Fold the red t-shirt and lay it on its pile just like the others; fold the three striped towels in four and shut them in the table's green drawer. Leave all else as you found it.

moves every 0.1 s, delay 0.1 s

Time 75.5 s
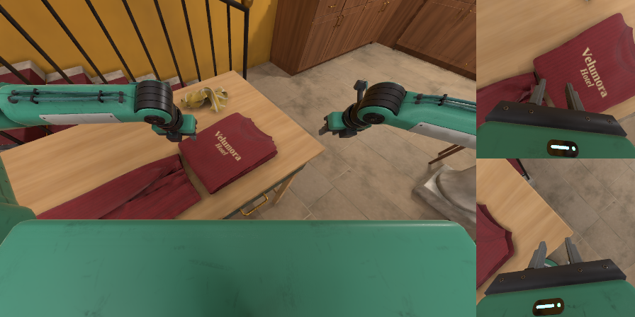C558 R580608347500591542600500500039e655551270 L454607341501594534600500499041e364549306 E500557

hold
hold
hold
hold
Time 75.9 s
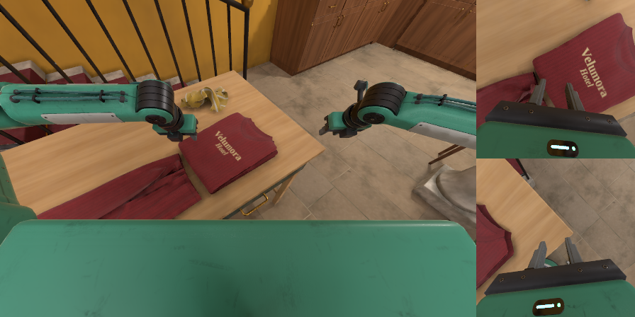C558 R580609347500591542600500499039e655551270 L455607341500594534600500499041e363549305 E500557

hold
hold
R487500493498507502500 L496501498499498500500
R473500488497514505500 L492502497497496500500
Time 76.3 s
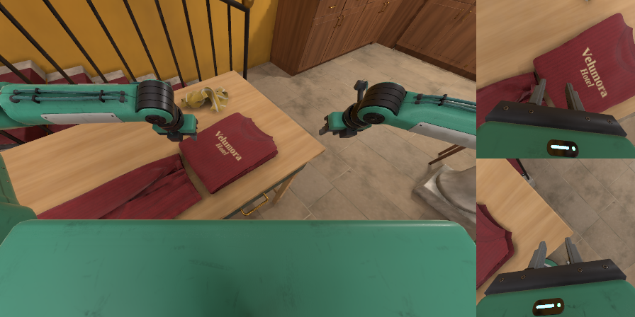C558 R579609347500591542600501498039e654551272 L454607341500594534600500499041e363549305 E500557

R467500486496516506500 L490503497496495500500
R468500486496516506500 L490503498497496499500
R469500486496517506500 L491503497497496499500
R469500485496517506500 L491502496496495500500
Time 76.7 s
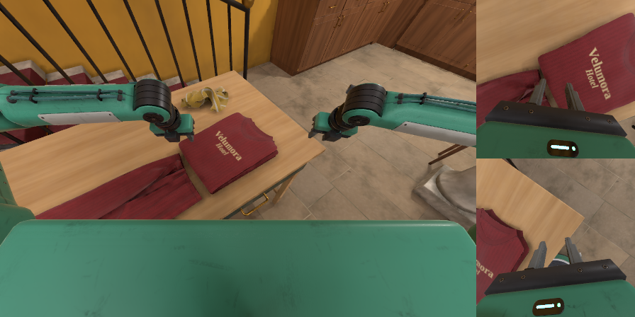C558 R568609342501593537597508477039e650551281 L451609340499595530600500505041e361549303 E500557

R468501485496516506500e481498530 L491502497496495500500
R468501486496516506500 L492502497497496500500
R468500486495516505500 L491502497497496500500
R469500486495516506500 L491502497496495500500
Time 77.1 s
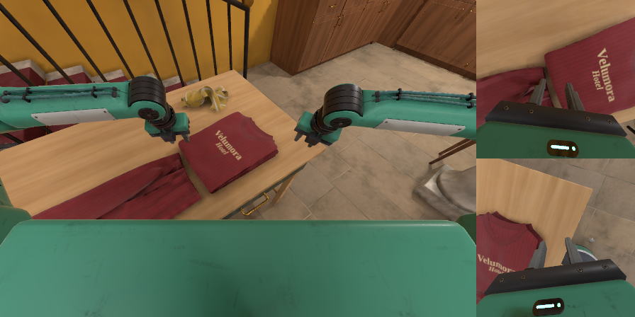C558 R552609335501595530585515450039e640550297 L447609339497597524599500513041e359550300 E500557

R469500486496516506500 L491503497496495500500
R469500485496516506500 L492503497497496500500
R468500486496516506500 L492503497497496500500e496498496
R468501486496517506500 L491502497497495500500
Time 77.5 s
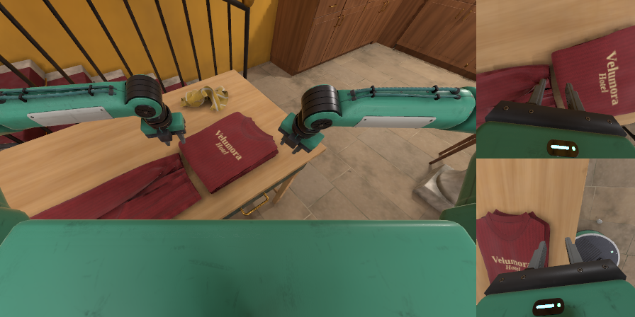C558 R540609330499597525571518432039e633551305 L443610338496598519598500519041e358550299 E500557

R468501486496517506500 L491502497497495499500
R469501485496516506500 L491503497496496499500
R469500486496516506500 L492502497496496500500
R469500486496516506500 L492502497497495500500
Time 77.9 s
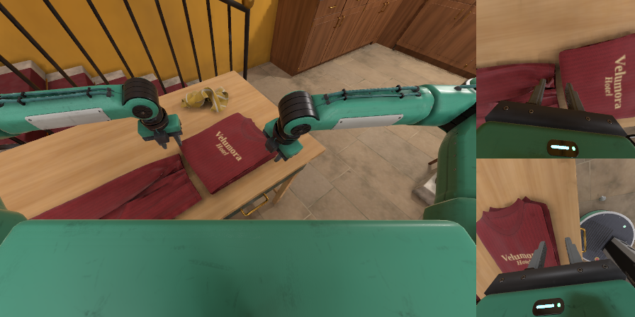C558 R525611323495598519547519414039e619555318 L439614337496599512597501526041e356552296 E500557

R469500486496516506500 L492502496497495500500
R468501486496516506500 L493502497497496500500
R470504487497517504500 L495504498498496500500
R472507488497518501500 L496506498498496499500
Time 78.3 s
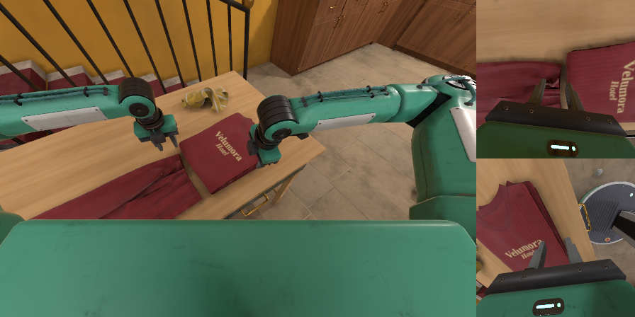C558 R512612319491599515526517405039e609558323 L436615336495600508595502532041e354552294 E500557

R473508488497517500500 L497507499499496499500
R472508487498517500500 L497507499499496499500
R473508487498518500500 L498506498499496499500
R472508488498518500500e464508510 L498506498499496500500
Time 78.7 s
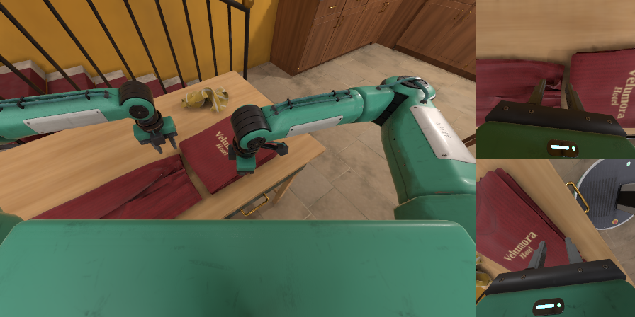C558 R500615314494599513499513401039e593563330 L434618336496600505593501538041e353554293 E500557

R472508488498517500500 L498506499499497500500
R473508488497517500500 L497506499500497499500
R473508487497518500500 L497506499500496499500
R472508487498518500500 L498507499499496499500
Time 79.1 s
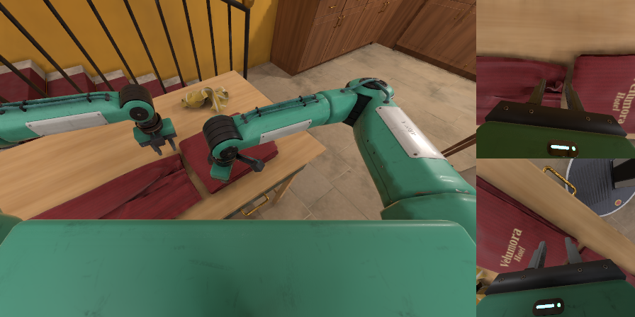C558 R487619309497599510473509404039e577566334 L433621336497600504590501543041e353555291 E500557

R473508488498517501500 L498507499499496499500
R473509488498517501500 L498507499499496500500
R473508488498517500500 L498506499499496500500
R472508487497517500500 L498506499499496499500
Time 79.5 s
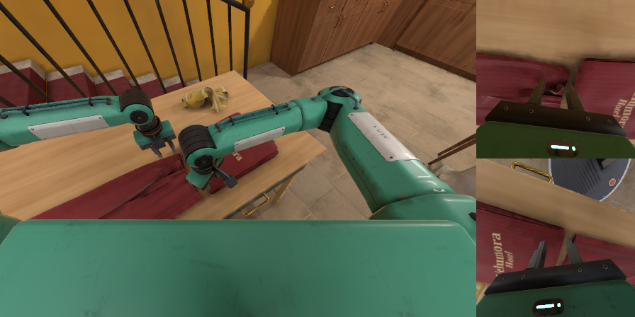C558 R475623304499600507448505415039e562572334 L432624336498600502588501548041e352557291 E500557

R472508487497518501500 L497506498499496499500
R473508488498518501500 L498506498499497499500
R473508488498517500500 L498506499500497499500
R475507488498516500500 L498506499500496499500
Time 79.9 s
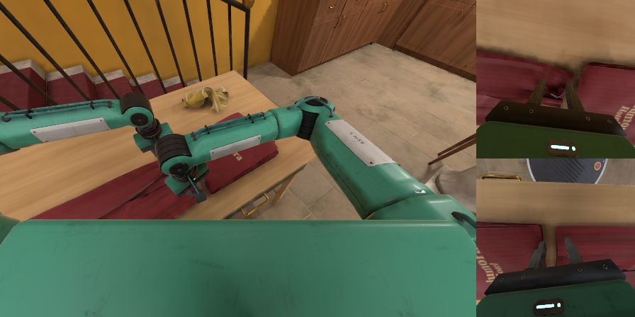C558 R462627299500600502427502432039e549578332 L430628336499600500585500553041e352558289 E500557

R484504493499510500500 L499503499
R495501497
R501499499500500501500
hold
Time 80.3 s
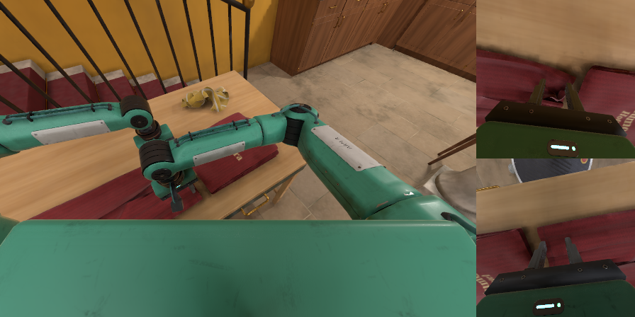C558 R455629296501600500417501444039e541581330 L429630336500600500583500556041e351559288 E500557

hold
hold
R501500499 L501499499
R502500499 L502499499
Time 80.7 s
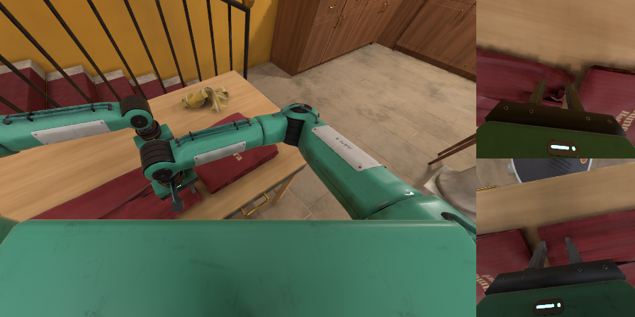C558 R455629296500600500417500444039e541581330 L429629336500600500583500556041e351559288 E500557

R502499499
hold
hold
hold
R506510497 L507509500e505501508
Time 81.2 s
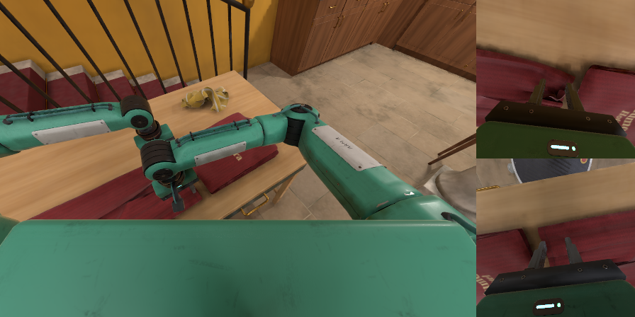C558 R455629296500600500417500444039e542581330 L430629336500600500583500556041e351559289 E500557

R510520496e508508499 L512519502
R508518498 L509518502
R503512499 L504512500
R500509498 L500509498
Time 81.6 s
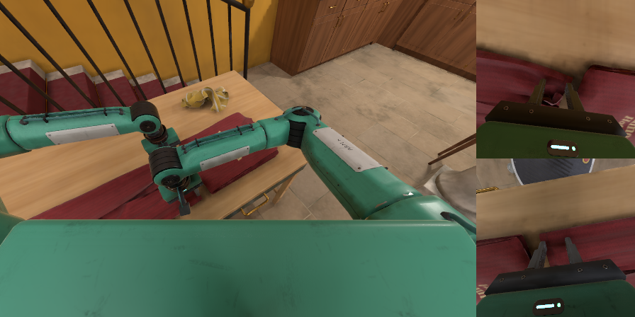C558 R458635295500600500417500444039e544584329 L433636337500600500583500556041e354560292 E500557

R501508499 L500508499500500500497
R501505499 L501505499500500500496
hold
L500502499500500500503
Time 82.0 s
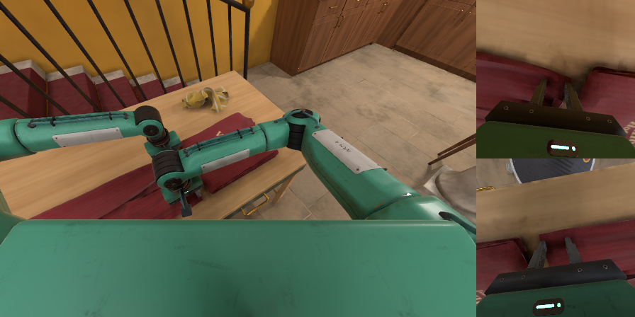C558 R457638295500600500417500444039e544585329 L433639337500600500583500556037e354562293 E500557

R501503499500500500494 L500502499499500500496
hold
L501502499500500501500
hold
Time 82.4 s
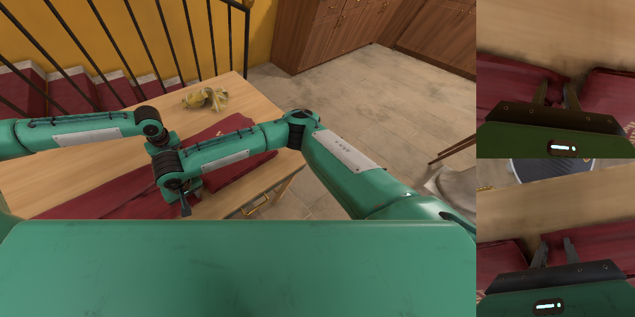C558 R457638295500600500417500444034e544585329 L433639337501600500583500556034e354562293 E500557

R502503500500500500493 L500502499500500500493
hold
R501503499500500500493 L500502498499500500493
hold
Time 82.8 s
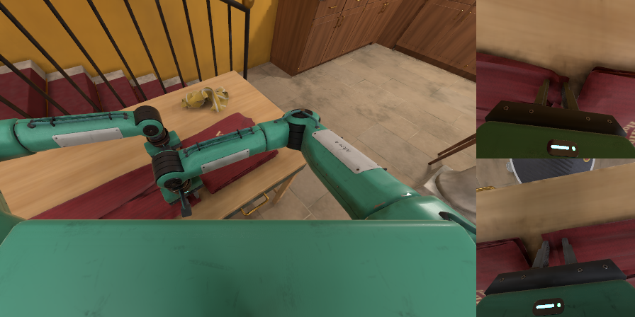C558 R457638295500600501417500444021e544585329 L433639337501600500583499556020e354562293 E500557

R501503499500500500492 L500502499500500501493
hold
R501503499499500500495 L500502498500500500494
hold
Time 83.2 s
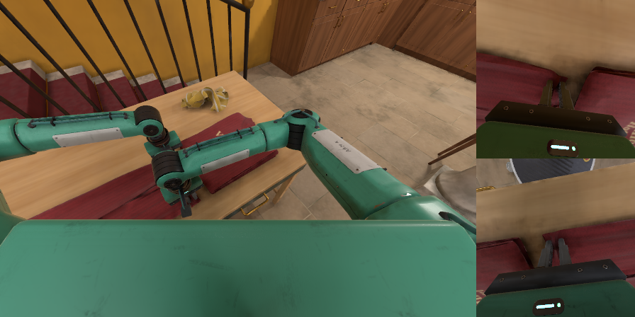C558 R457638295500600501417500444013e544585329 L433639337500600500583500556014e354562293 E500557

R501503499500500500495
hold
hold
hold
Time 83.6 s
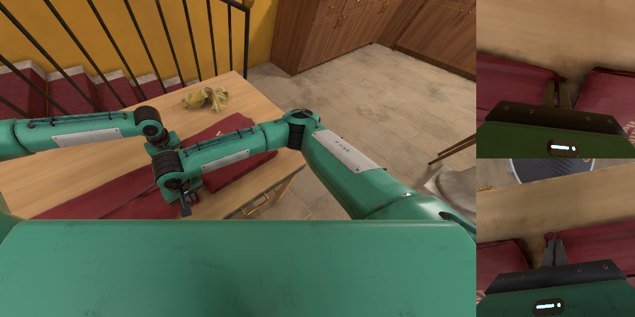C558 R457638295500600500417500444004e544585329 L433639337501600501583499556008e354562293 E500557

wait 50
R502490500501500498500 L500489500500500499500
R503476501502500497500 L500475501501500498500
R503469501503500496500 L500468502503500497495
R504468501503500496500e492476505 L500467502503500496500
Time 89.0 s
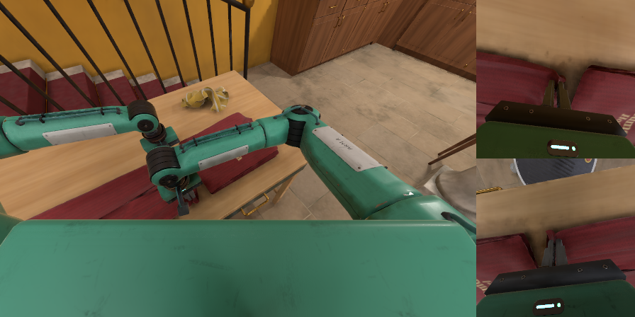C558 R458630295504600503417505444004e542580330 L433630337504600503583496556005e352559290 E500557

R504468501503500496500e492463507 L500467502503500496500
R503468501502500496500e492461506 L500468502502500496500
R503468501502500496500e493464504 L500469502502500496500
R504467502503500496500e494457503 L501468503503500496500
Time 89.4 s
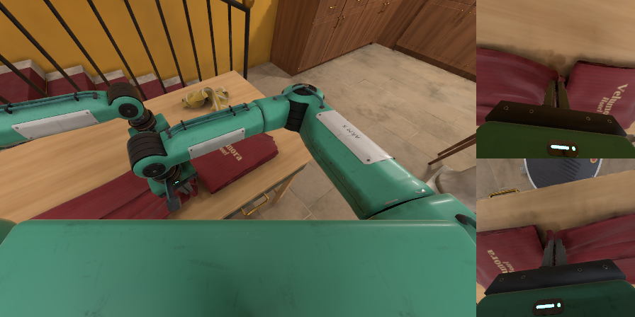C558 R459618296509599506418510444004e539568332 L432618339509599506582489556005e350555286 E500557

R507465504504500495500e495444501 L504466506504500495500e498494496
R510464507504500494500e497445499 L508464509504500494500e500491497
R511463509504500493500e500446496 L510463510504500494500e500489500
R512462509504500493500e500449493 L510462510505500494500
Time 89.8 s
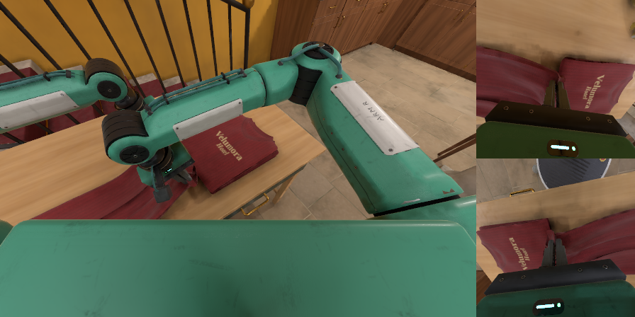C558 R463601299518598512419522445004e537541332 L434601343518598512581478555005e348550284 E500557

R511462509505500493500e501448490 L510463510505500493500
R511462509505500494500e502444485 L510463510505500493500
R511462508504501494500e503447483 L510463510505500493500
R513463509504501493500e504453482 L511464511504500493500
